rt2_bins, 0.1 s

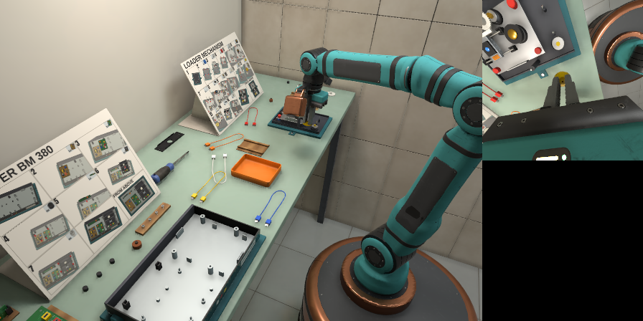R 496 -13 929, 0 1 -100, -96 -28 0, 11. Base. Camera -303 898 1613, 64 -49 -59, -60 -80 0

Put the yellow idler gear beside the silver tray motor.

0 131 116 126 128 128 128 236 128 128 128
